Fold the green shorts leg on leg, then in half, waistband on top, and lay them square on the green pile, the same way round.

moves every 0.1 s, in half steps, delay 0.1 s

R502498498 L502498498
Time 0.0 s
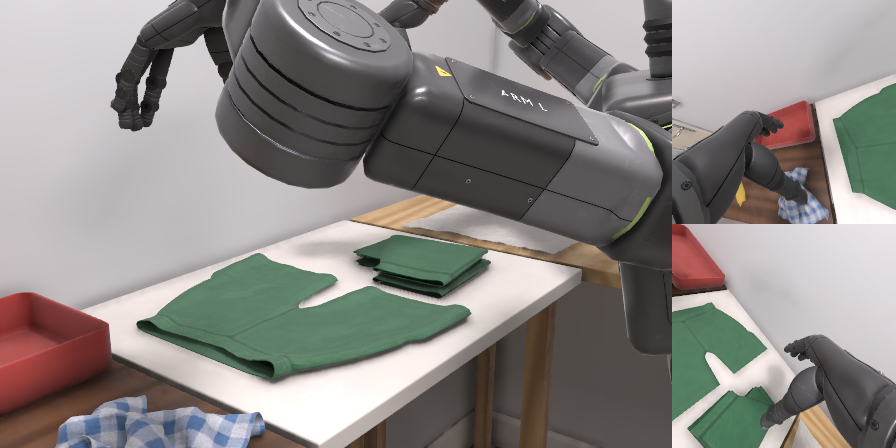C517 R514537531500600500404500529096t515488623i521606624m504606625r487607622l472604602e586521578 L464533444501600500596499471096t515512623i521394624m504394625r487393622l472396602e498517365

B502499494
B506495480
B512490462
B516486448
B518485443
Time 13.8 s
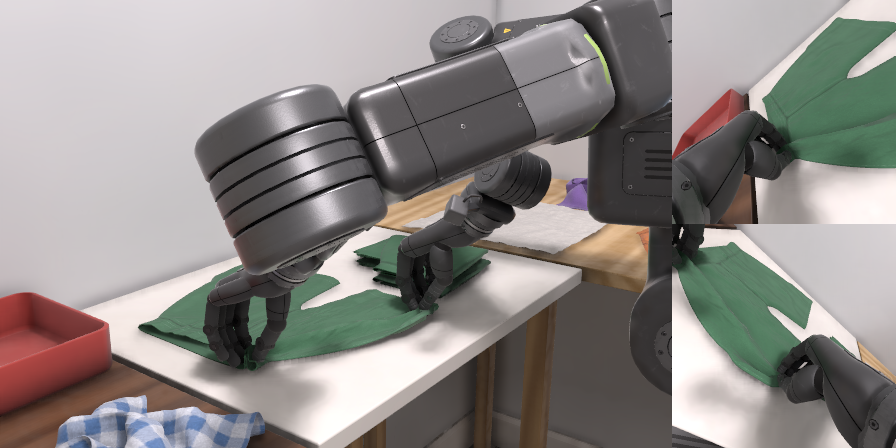C517 R528604493497600502420496560000t514546620i518559625m504558624r488554622l473557609e548525548 L476604456496600503579505439000t515456621i516440624m504441624r488444622l472442609e494532365

Rr500499500l500499500
Rt507530482i503477490m501490495
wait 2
R500498504i501476490m501489495l500499500 L498500500
R495490505498502498500 L496496502
R493484507r500499500 L496492504498498498500
R493480507498500498500t504529482m501489495l500499500 L496488504
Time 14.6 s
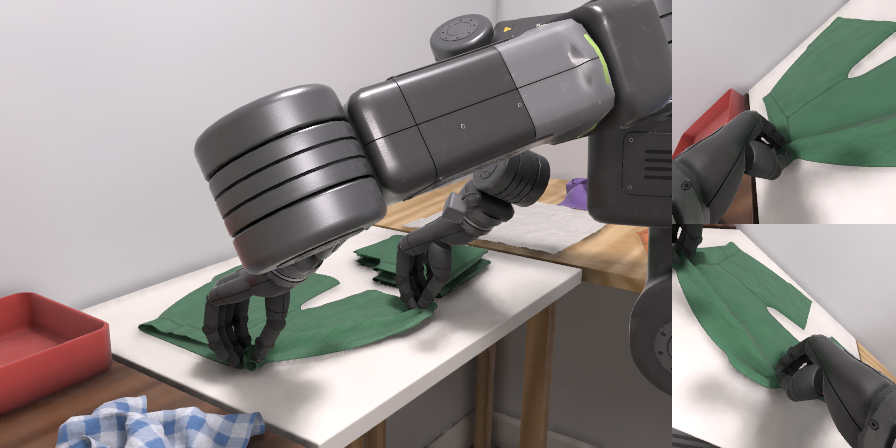C517 R528603493498600502421497561000t517548620i524558625m503557624r488553622l472555609e548524549 L476604456497600502579504439000t515456621i516440624m504441624r488444622l472442609e494531364

R495476505r500498500 L496484504498500498500i504522491
R497476506l500499500 L498482504498500498500
R495476507498500498500 L498484504498500498500t504469482m501510496r500501500l500501500
R495478507 L499486506498500498500t502468481i491520492m501512495
R495480505 L497486506r500501500
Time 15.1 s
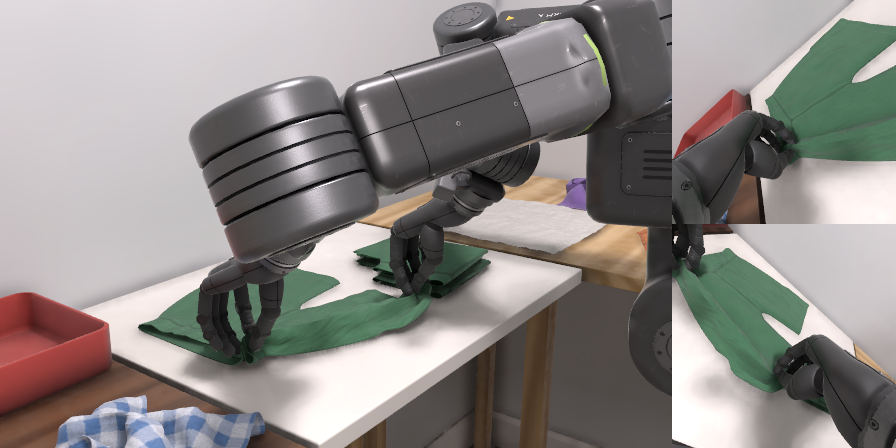C517 R526597495500600501421500561000t516551620i525555625m503558625r488551622l472554609e550519552 L474601456499600501580501440000t519455621i531443624m504441625r488445622l472443609e494530365

R498482504m502488494 L498488504498500498500i491521491r500501500l500501500
R500488502 L500492500t505471482i495525489r500501500
Lr500501500
Lm500512495l501501500
R502500502
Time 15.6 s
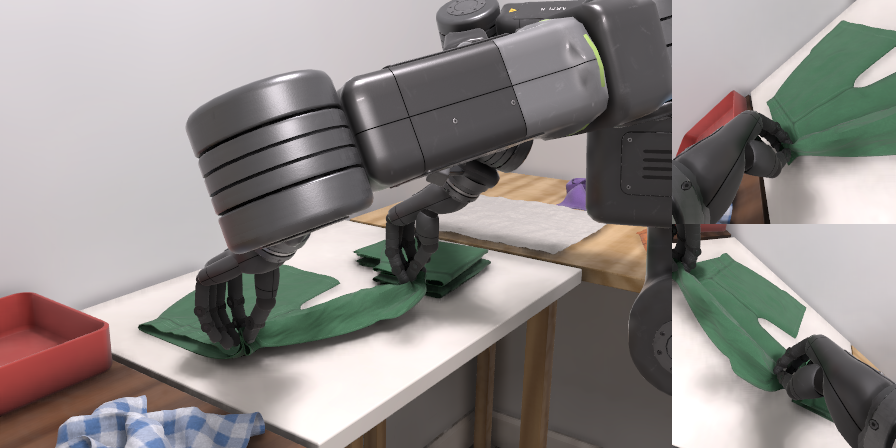C517 R525594496500600500421500561000t517551620i525555625m504558625r488551622l472554609e551517553 L474598457501600500580499440000t516452620i522438626m505441625r488446622l472444609e493529366

Li498526489
hold
R502498500
Lt504471482r500501500
R502496500
R497490506498500498500 L500494504498500500500
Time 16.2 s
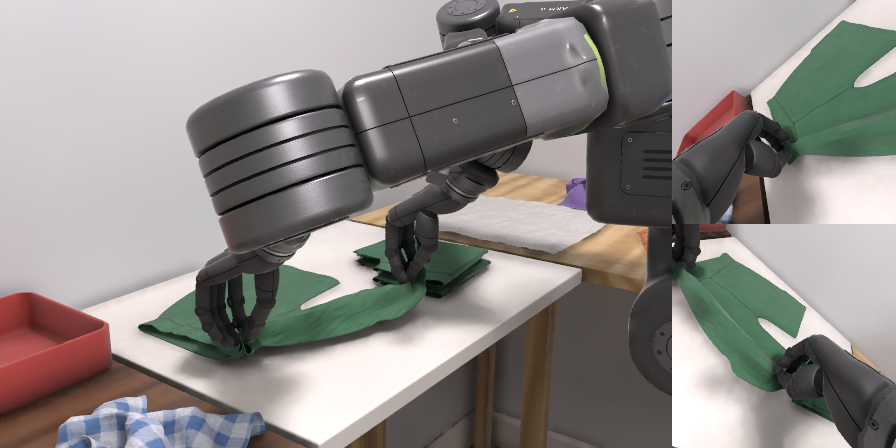C517 R525594496500600500421500561000t517551620i525555625m504558625r488551622l472554609e551517553 L474598457501600500580500440000t517452620i524439626m504442625r488447622l473445609e493529366

R491482511 L497490506
R484478514496500498500 L495488507498500498500
R482476516496500496500 L493488507496500496500
R480476518496500496500 L493488509496500496500
R478474518496500496500 L493486509496500496500
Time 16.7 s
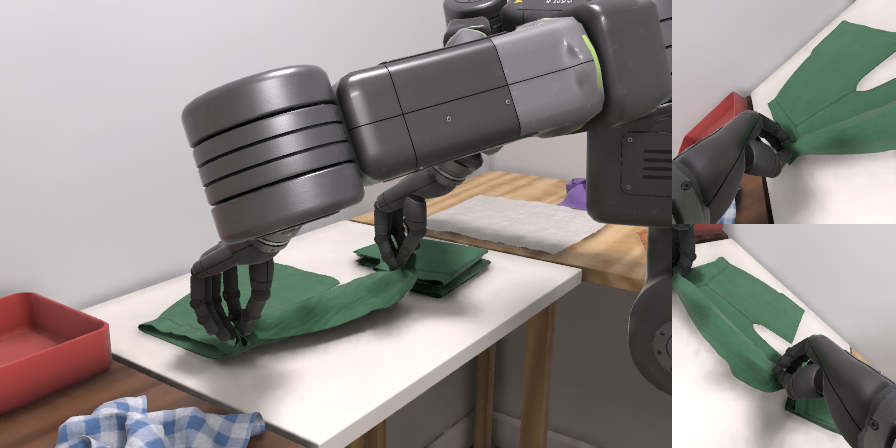C517 R521589499503600498421504561000t517551620i525555625m504558625r488551622l472554609e553513557 L472596458503600498580496440000t517452621i524439626m504442625r488447622l473445609e492528367

R476474519496500496500 L491486509496500496500
R475474523495500495500t504523485i495484492 L489488511496500496500
R473476525495500495500 L487488511495500495500
R471478527495500493500 L486488513493500493500
R469478527493500491500 L486488515493500491500i496526489
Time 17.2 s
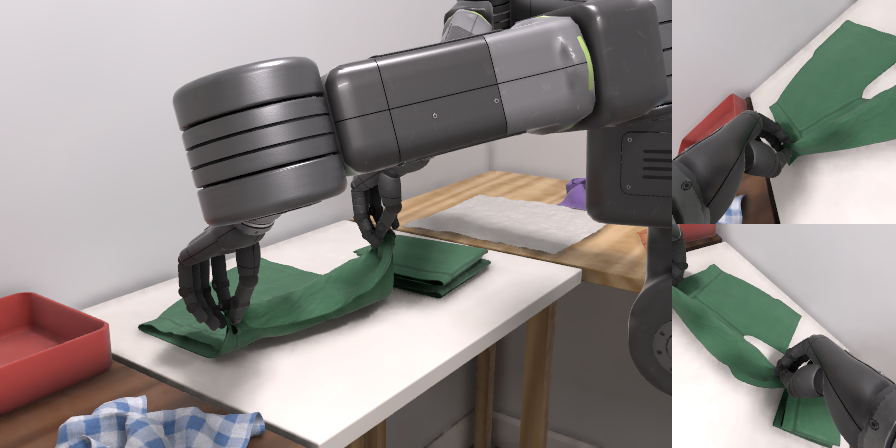C517 R514583504508599494421510560000t516555618i524552624m504558625r488551622l472554609e558508562 L469594461508599494579490440000t517452621i524439626m504442625r488447622l473445609e489527371

R467478528491500491500 L484488514493500491500
R464482530491500489500 L482490514491500489500l500501500
R464484530491500489500 L482490514491500489500t505470482
R464488530491500489500 L482492514491500489500i499527488
R466494530491500491500 L484496514491500489500t505470481m501511494
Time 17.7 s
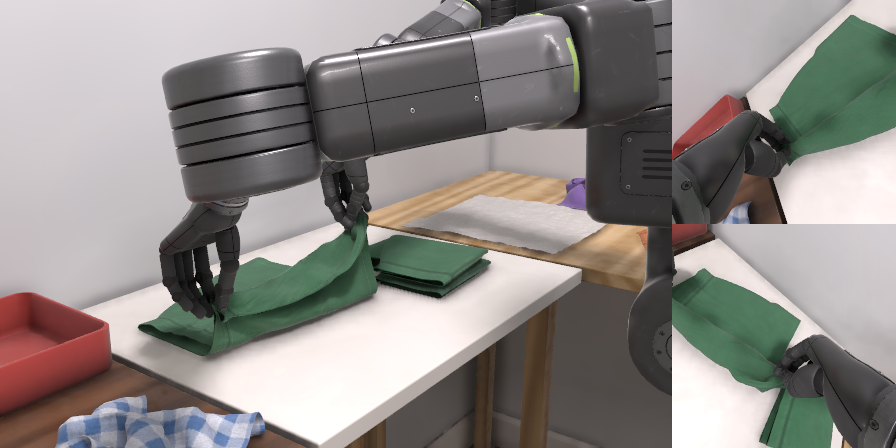C517 R504578512519597486423523559000t516555618i524552624m504559625r488551622l472554609e562506565 L464591465518597486578478441000t516452621i521438626m504443625r488447622l473446609e486525378

R467500528491500491500 L484498514491500489500r500501500e486492535
R467504528493500489500 L484498514491500491500e488494533
R468510529493500489500 L484502514491500491500e488494537
R471512527491500491500 L484502514493500489500e490498535
R473516525491500491500 L486504513493500491500
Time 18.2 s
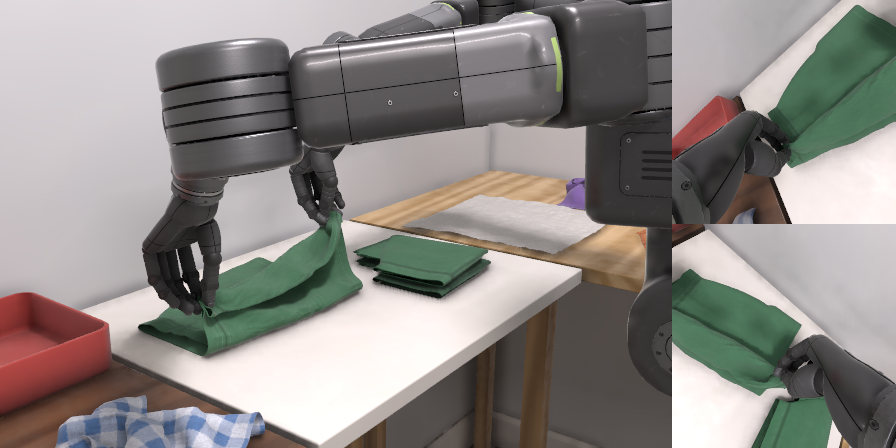C517 R495580519528593478426536557000t516555618i524552624m504559625r488551622l472554609e561508565 L460592468527594478575465444000t516452621i521438626m505442625r488448622l473446609e483523387

R471518525493500491500 L488504513493500491500
R475520521495500491500 L489506511493500491500
R478518520495500493500 L489506509493498493500
R480518518495500493500 L491506509495498493500
R484516516496500496500 L495504509496500496500
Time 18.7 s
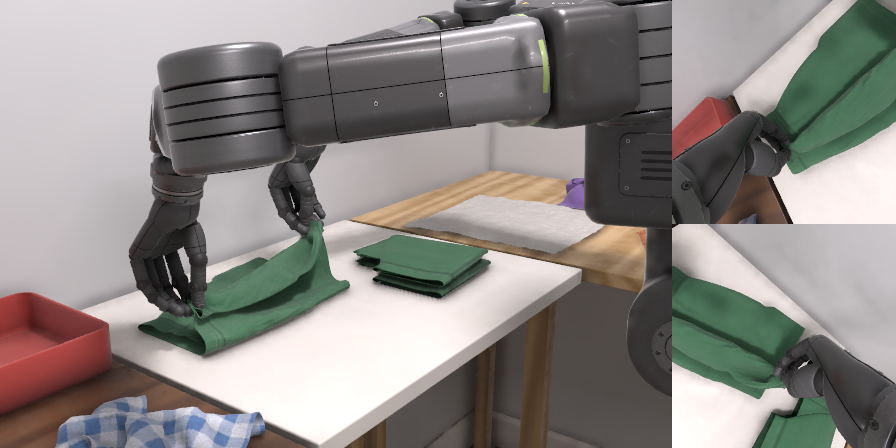C517 R488585525536589473429545554000t516555618i524552624m504559625r488551622l472554609e558514562 L456594471535590473572455447000t516452621i521438626m505442625r488448622l473446609e481524396

R493510509498500498500 L497500506498500498500
hold
hold
hold
hold
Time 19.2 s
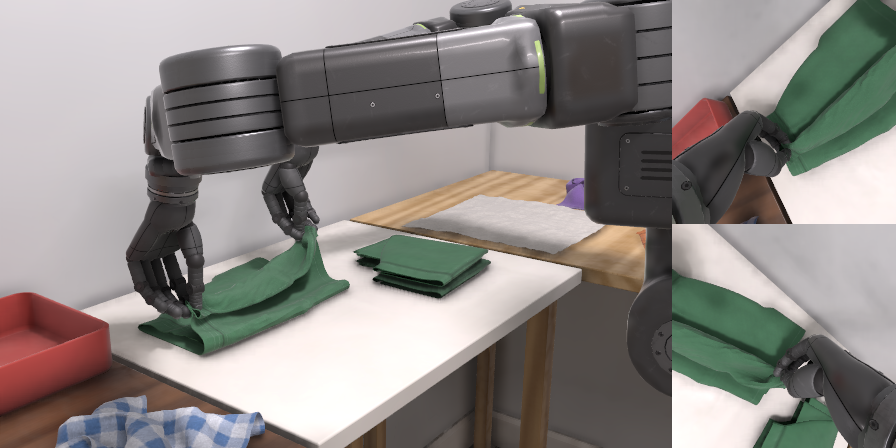C517 R486587526538588471430547553000t516555618i524552624m504559625r488551622l472554609e556516560 L455594472537589472571454447000t516452621i521438626m505442625r488448622l473446609e480525399

L502498500
hold
L502498500
R500502504498502498500 L500500502498500498500
R495506507 L498502504496500496500
R491512509496500496500 L495502505496500496500
R489514511496500496500 L493502505496502496500
R486514513496500496500 L493504507495502495500
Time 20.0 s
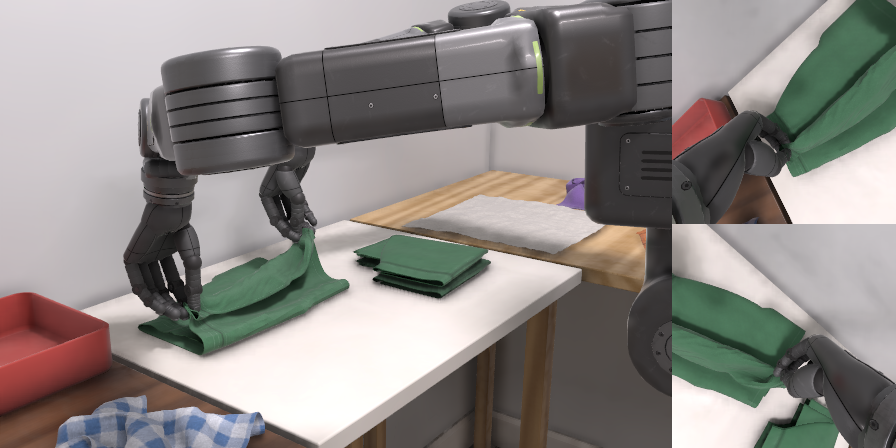C517 R485589528539587470431549553000t516555618i524552624m504559625r488551622l472554609e555518559 L455595472539587471570451448000t516452621i521438626m505442625r488448622l473446609e480526401

R486516515495500495500 L493506507495500493500
R486518515495500493500 L493506507495500493500
R486518516495500493500 L491506507495500493500
R484518514495500493500 L493506509495500493500
R486518515496500496500 L493506507495500493500
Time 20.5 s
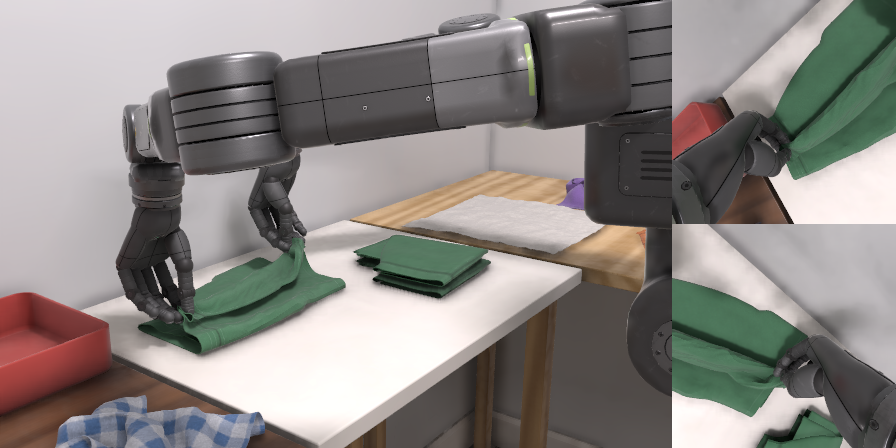C517 R480594531544583466434556550000t516555618i524552624m504559626r488551622l472554609e551523554 L452597474544583466566445450000t516452621i521438626m505442625r488448622l473446609e480527408

R486516513496500496500 L493504507495500495500
R488514513496500496500 L495504507496500496500
R491510511498500496500 L496504504496500496500
R495508507498500498500 L498502504
R500504504 L500498502498500500500
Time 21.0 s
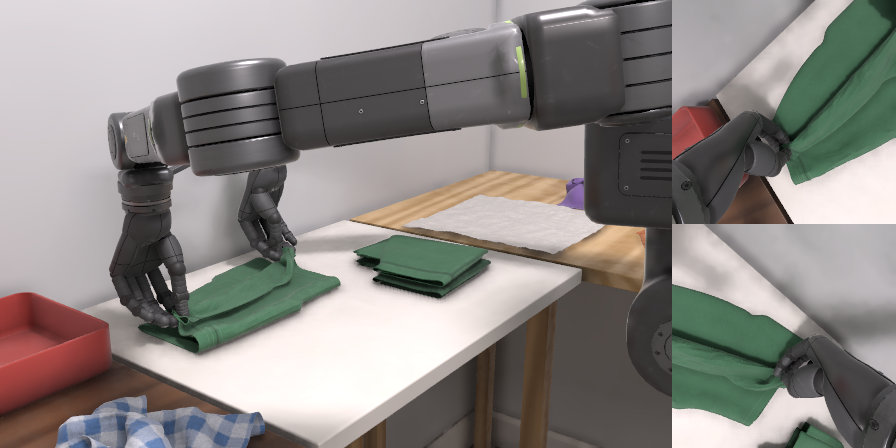C517 R476598535548579463437561548000t516555618i524552624m504559626r488551622l472554609e546528545 L450599476549579463563439452000t516452621i521438626m505442625r488448622l473446609e480529415

hold
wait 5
L502498500
hold
hold
hold
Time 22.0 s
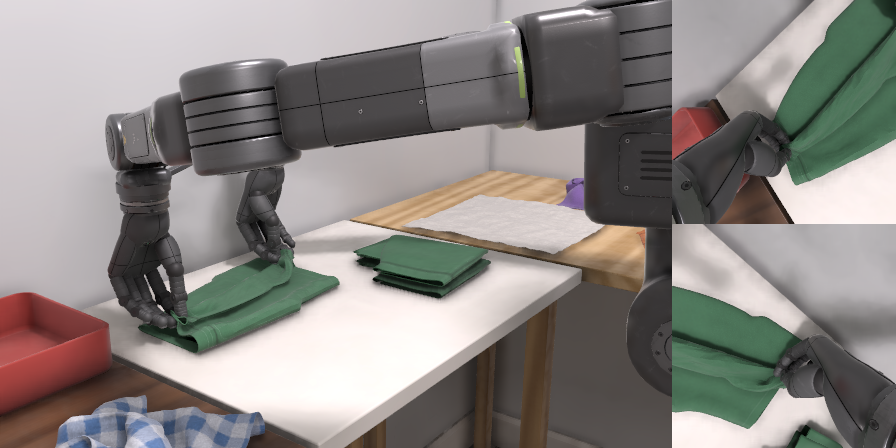C517 R476599535549579463437561548000t516555618i524552624m504559626r488551622l472554609e546528543 L450599476549579462563438453000t516452621i521438626m505442625r488448622l473446609e481529416

R504496500t504518488i496485493m501488495r500501500 Lt504473484i498525489m500511495r500499500
Rt501504497i496493497m500492497r500504500l500503500 L502496500502500500500t501488494i499517494m500506497r500496500l499497500
R504496500t499483505i496506501m500501499r500508500l498509500 L502494500t498509502i498503498m500498500r500491500l500494500
R504494500502500502500t499480506i497507502m500500499r500506500l500506500 L502494500502500502500t497513503i497503499m500498500r500494500l500494500
Rt501472506i500510501m501506499r500509500l500508500 L504492500502500504500t497519503i498497499m500492501r500491500l500492500
R504492500502500502500t502481505i500505501m501501500r500503500l501503500 L504492502t498513502i498499500m500496501r500497500l500496500
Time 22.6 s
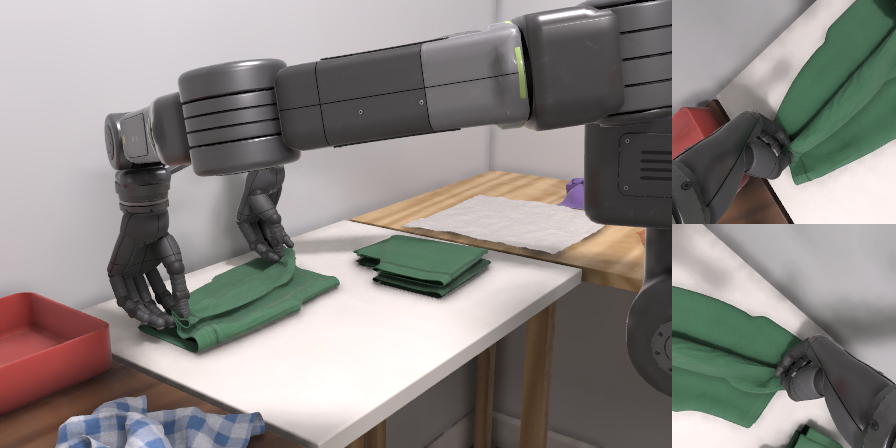C517 R476599535548579463437561548000t513546621i522555624m503560625r488558622l471560609e546528544 L449599476548579463563439452004t516460623i522440625m504442625r488441622l473441609e480529415

R502492498502500504500t500490501i499508500m500506500r500507500l501507500 L502492502502500502500t499509501i499494500m500493500r500493500l500492500
R502490500504500504500t500499500i499504500m500502500r500503500l501504500 L502490500504500502500t500501500i500498500m500498500r500498500l500497500
R502490502504500504500t500496499i499508500m500507500r500508500l500508500 L502488500505500505500t501504500i501493500m500494500r500493500l500493500
R502490500505500507500t500499500i500502500m500502500r500502500l500502500 L500488502505500509500t501500500i500498500m500499500r500498500l500498500
R500488502507500511500t500494500i500506500m500506500r500506500l500506500 L500486502507500511500t500506500i500494500m500494500r500494500l500493500
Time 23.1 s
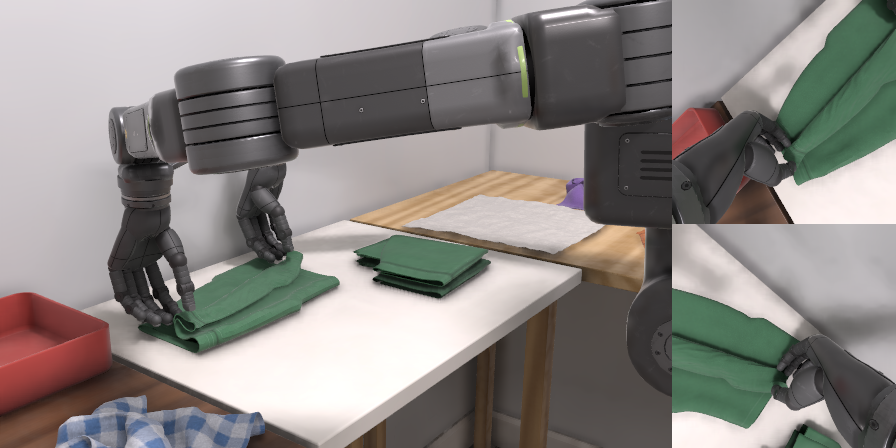C517 R476597535546582465435557550024t515527624i521566625m504566625r488567622l473569609e547526547 L449597476546582466565443450024t515473625i521434625m504434626r488433622l472432609e480528413

R500486504509500513500t500498500i500502500m500503500r500502500l500502500 L500484502509500513500t500501500i500499500m500498500r500499500l500498500
R497484506511500513500t500493500i500507500m500508500r500507500l500507500 L498484504511500513500t500507500i500494500m500494500r500494500l500494500
R497482506511500513500t500494500i500506500r500506500l500506500 L495482505511500513500t500506500i500494500m500494500r500494500l500494500e501488478
R493480505511500513500 L493482507511500513500e500486484
R495482507509500513500 L493482505509500513500
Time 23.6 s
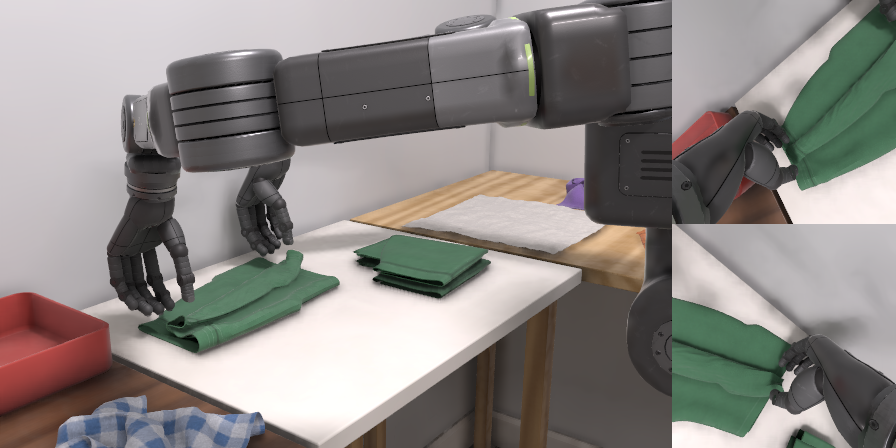C517 R474594536536589473429545554041t515519624i521574625m504575625r488575622l473577609e551522553 L448594478536589473571455446039t515480625i521426625m504426626r488426622l472423609e480526406

R493484505509500511500 L495482505509500511500i500499500
R493482507507500511500 L495482507509500509500
R495484505507500511500 L493484505507500509500
R497488506505500507500 L496488504505500509500
R500492502504500504500 L500490504
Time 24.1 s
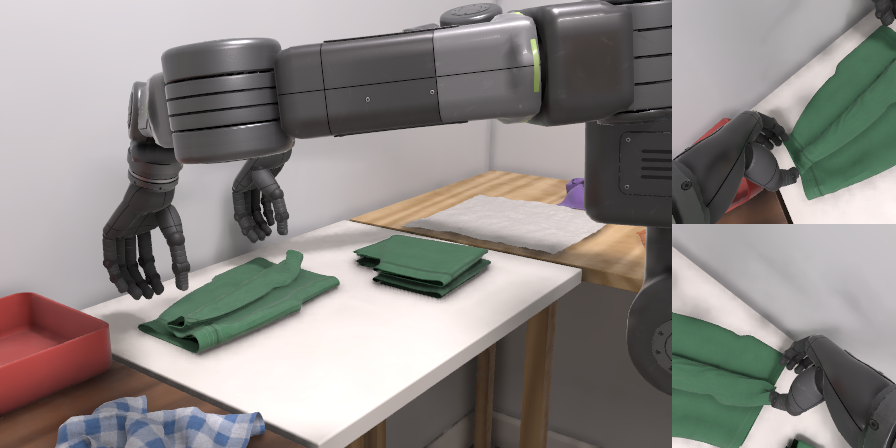C517 R471590539526594480425533557044t515517624i521576625m504576625r488577622l473579609e553518555 L445590479527594480575466443044t515482625i521424625m504424626r488423622l472421609e480524402

R500494502
hold
hold
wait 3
L504498498
hold
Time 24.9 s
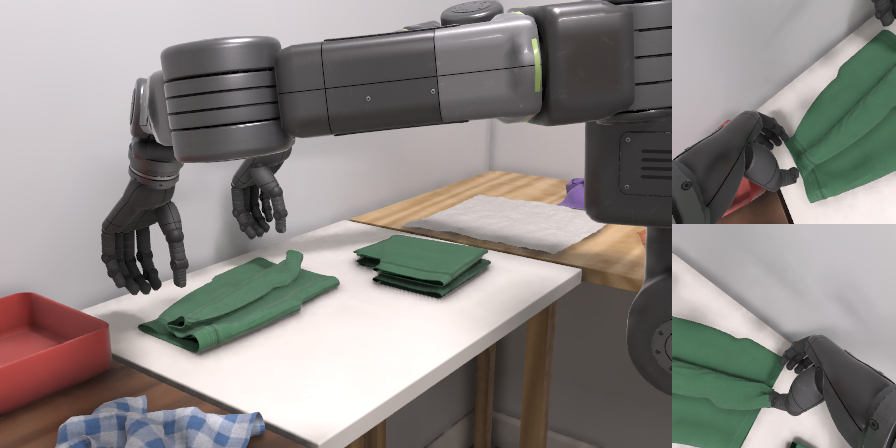C517 R471589539525595481425531558044t515517624i521576625m504576625r488577622l473579609e553518556 L445589480525595481576469442044t515482625i521424625m504424626r488423622l472421609e480523402

hold
hold
R509498491504498504500 L508498501504500504500
R514498482507496511500 L514498502507500509500
R519498476509494513500 L520498500511502513500
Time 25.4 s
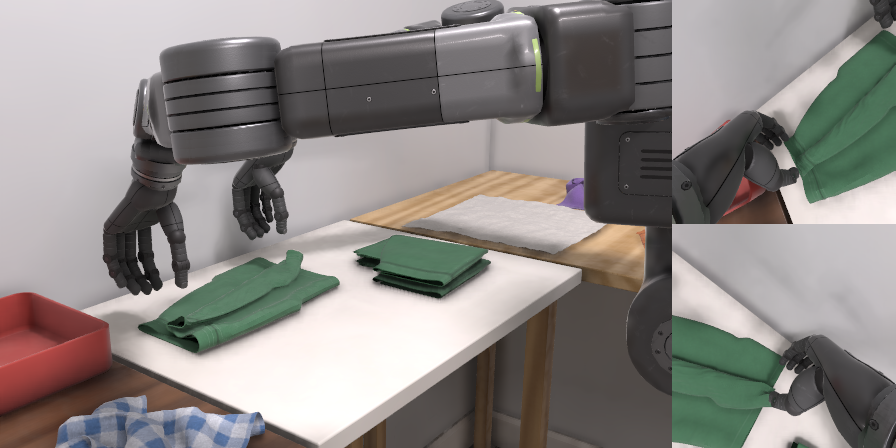C517 R471589538523596483423528557044t515517624i521576625m504576625r488577622l473579609e553517556 L445590480523596483576471442044t515482625i521424625m504424626r488423622l472421609e480523401

R519498476506494515500 L520498502511502513500
R519500474506494515500 L518500502511502513500
R519500476508494515500 L518500502511502513500
R519502474510494515500 L520500502512502516500
R517502476510494517500e504490504 L518500500512502516500
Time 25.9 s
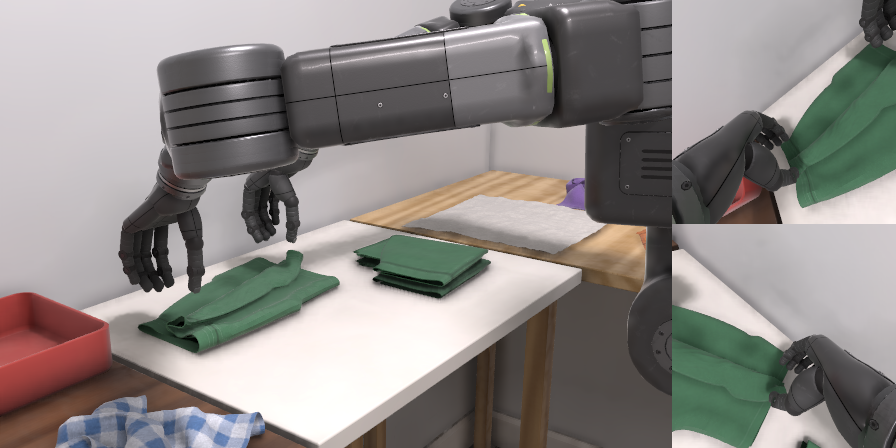C517 R475590531510599492417513555044t515517624i521576625m504576625r488577622l473579609e557515560 L449590480510599492578487438044t515482625i521424625m504424626r488423622l472421609e481525394

R517504478510494517500 L518502500512502516500
R517504478510494517500 L518504500512502516500
R516504480510494517500 L516504502514504516500
R516506482510492517500 L514504502514504516500e509510479
R514506485512492518500 L514504502514502518500
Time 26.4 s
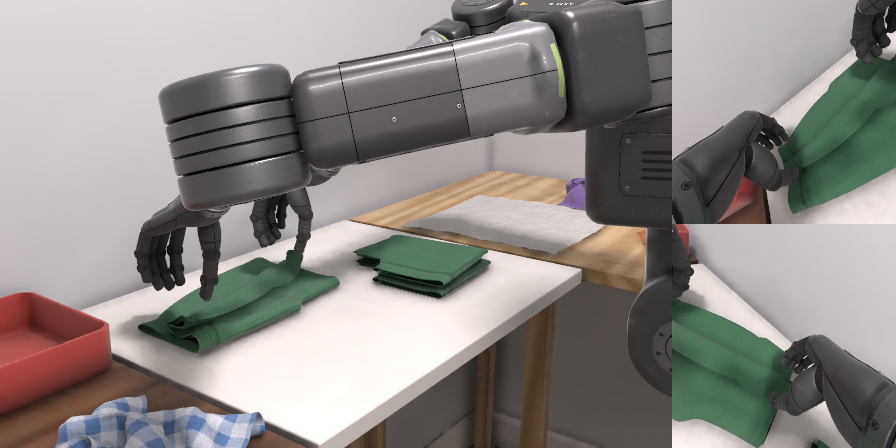C517 R478591525494600502414494550044t515517624i521576625m504576625r488577622l473579609e558514562 L453591481495600505577507436044t515482625i521424625m504424626r488423622l472421609e483528386

R512506487512492518500 L512506499514502518500
R509508489510492517500 L510506499512502516500
R507508491508494517500 L508506501511502513500
R505512495507494513500 L508510503509502511500
R504516498505496509500 L504514500507502509500
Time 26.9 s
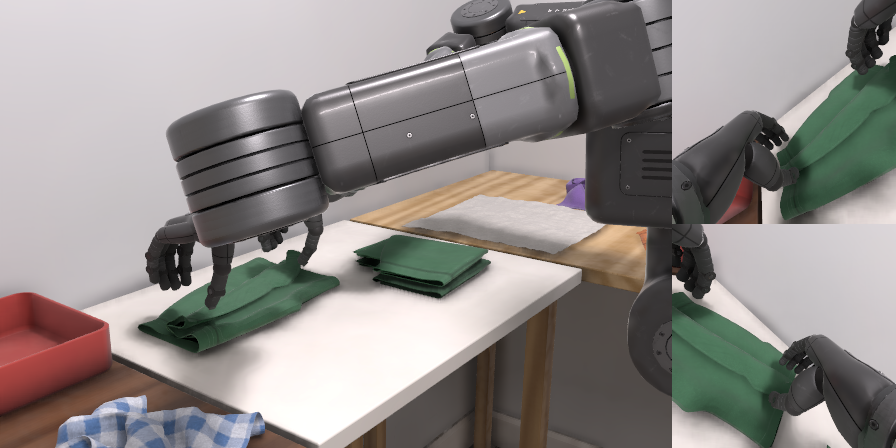C517 R480594523478597510413476543044t515517624i521576625m504576625r488577622l473579609e558517562 L454593481482597516573524436044t515482625i521424625m504424626r488423622l472421609e486533381

R504518498503496508500 L502516500505502507500
R504518498503496508500 L502516500505502507500
R504516498503496506500 L504514500505502507500
R504512498503496506500 L504512498505502505500
R500506500501498506500 L502506500504500504500
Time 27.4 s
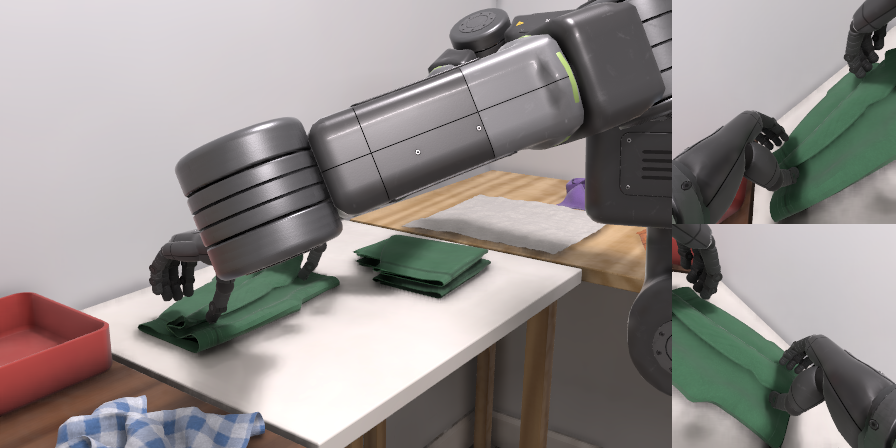C517 R480599522471595513413468538044t515517624i521576625m504576625r488577622l473579609e558522562 L454598482476595522570532437044t515482625i521424625m504424626r488423622l472421609e488538380

R498504502 L500504502
R495502505 L495500507
R491500509 L491500509
R491500509 L493498509
R491498507 L493496507
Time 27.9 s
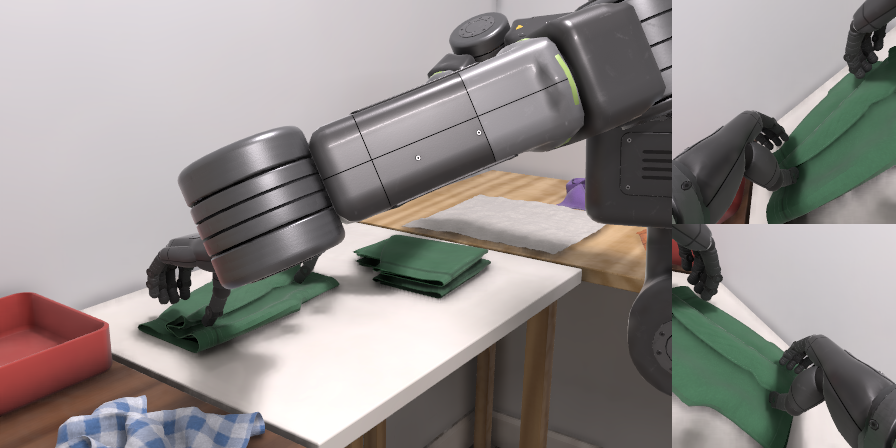C517 R478600523469594513414466538044t515517624i521576625m504576625r488577622l473579609e558524562 L453599483475594523570534437044t515482625i521424625m504424626r488423622l472421609e488540380

R491498507 L493496507
R491496507 L493496507
R491496509 L493498507
R491496509 L493498505
R491498507 L493496505
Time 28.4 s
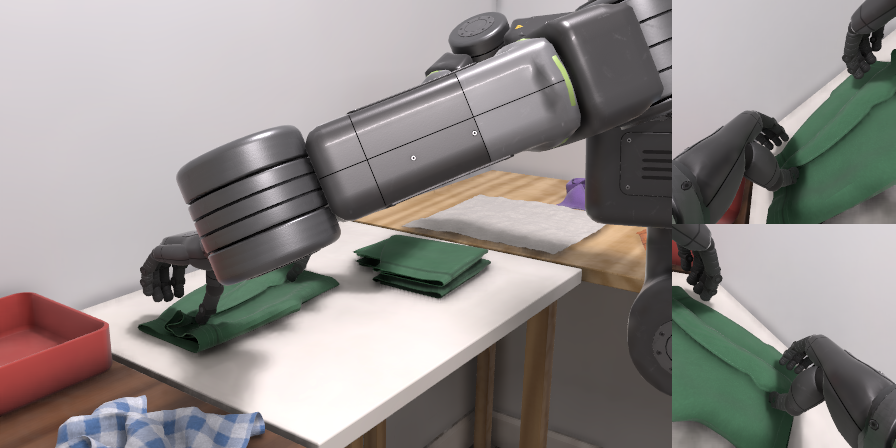C517 R475600525469594513414466538044t515517624i521576625m504576625r488577622l473579609e558524561 L450599485475594523570534437044t515482625i521424625m504424626r488423622l472421609e488540382

R491498507 L493496507
R491498507 L493498507
R493498507 L495498505e495494507
hold
hold
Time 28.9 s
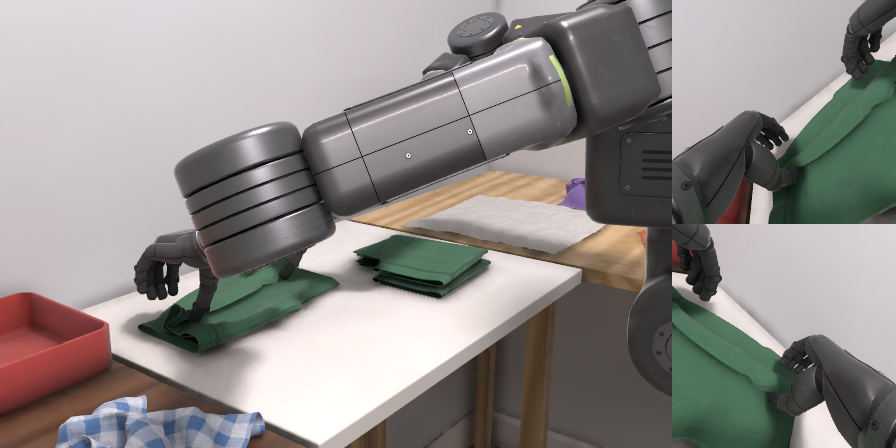C517 R472600527469594513414466537044t515517624i521576625m504576625r488577622l473579609e557524561 L448599486475594523570534437044t515482625i521424625m504424626r488423622l472421609e487539384

R502498502
hold
R502498502
R498498504 L500498504
R493496505502500502500 L497498506502500500500
R491496507 L495496507
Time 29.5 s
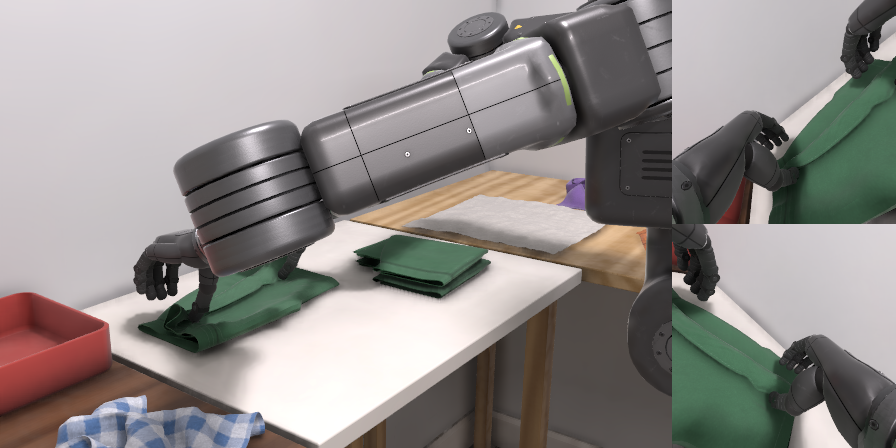C517 R472600528469594513414466538044t515517624i521576625m504576625r488577622l473579609e557524561 L448599486475594523570534437044t515482625i521424625m504424626r488423622l472421609e487539384

R491498507 L495496507502500502500
R489498509500500502500 L497496510
R489498509 L497498510
R487496509502502502500 L495496509502500502500
R487496509502502502500 L495496509
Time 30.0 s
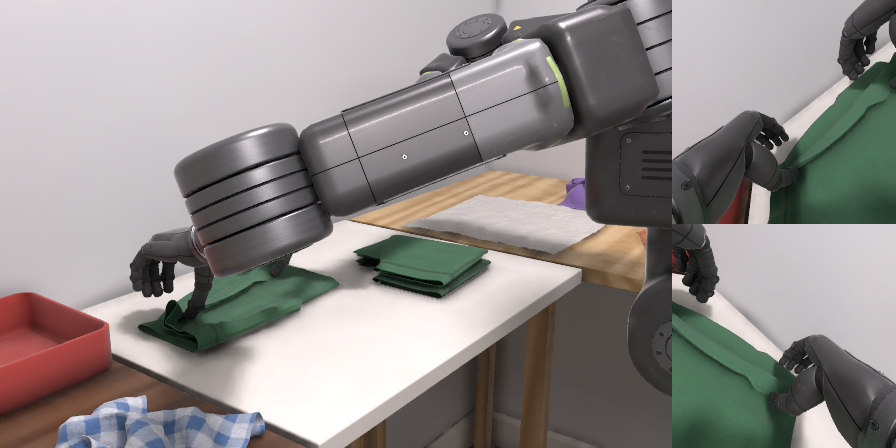C517 R468600530468594514414465537044t515517624i521576625m504576625r488577622l473579609e557524560 L446599488474593524570536438044t515482625i521424625m504424626r488423622l472421609e486540386

R487496509 L495498509
R487498511500500502500 L493496509502500502500
R487498511502500504500 L493496509
R489498511 L495496509
R489496511502502502500 L495496509502500502500
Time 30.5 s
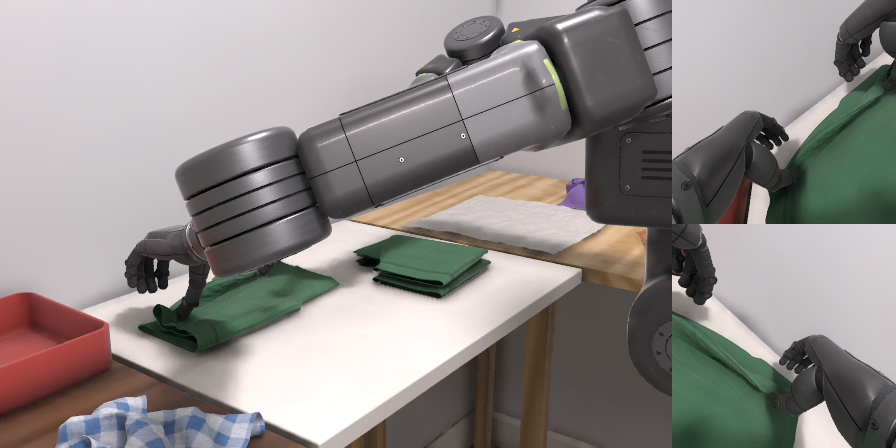C517 R464600532466593515415462538044t515517624i521576625m504576625r488577622l473579609e556525559 L444599491473593525569537438044t515482625i521424625m504424626r488423622l472421609e486541388

R487496511 L495496509
R487498509500500502500 L495498507
R487498509500500502500 L495498509502502502500
R489498509502502502500 L495498509
R489496509 L495498507
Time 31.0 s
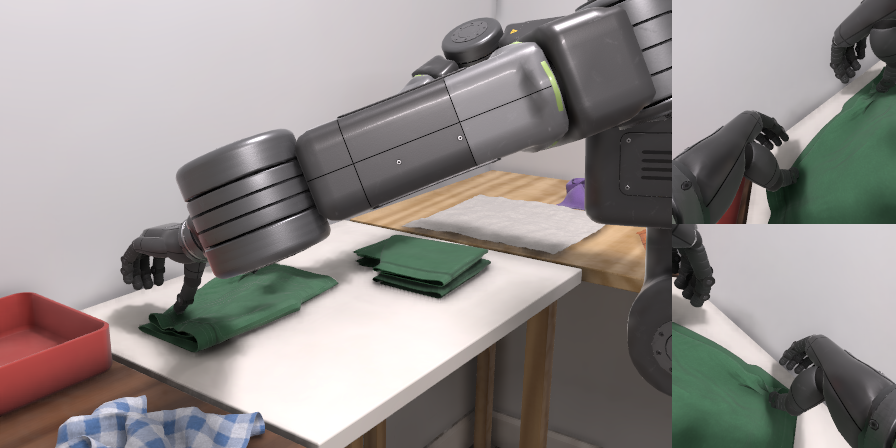C517 R460599535465592516416461538044t515517624i521576625m504576625r488577622l473579609e555526558 L442599493471592527568539438044t515482625i521424625m504424626r488423622l472421609e486542390

R489496509502500504500 L495496507
R489496509 L497496508502500502500
R491498509 L497496508
R493498507 L497496506
R498498504
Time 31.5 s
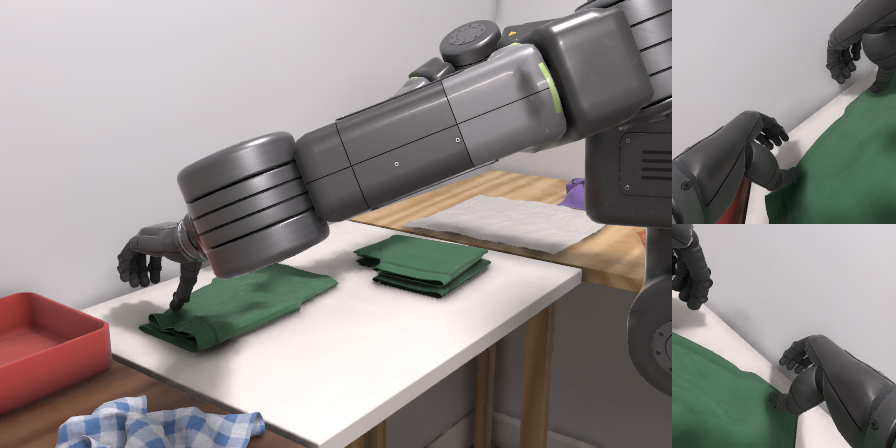C517 R456599537463591517417459538044t515517624i521576625m504576625r488577622l473579609e554526556 L440599495470591528568540438044t515482625i521424625m504424626r488423622l472421609e486542392

L502498502
hold
hold
R502490500500502500500t500498500i500502500m500502500r500502500l500502500 L502490500498500500500t500502500i500498500m500498500r500498500l500498500
R502482500498502498500t500492500i500508500m500508500r500508500l500507500 L502482500496502500500t500508500i500492500m500492500r500492500l500493500
R502478500496500496500t500487500i500513500m500513500r500513500l501510500 L502476500496504498500t500513500i500487500m500487500r500487500l501491500
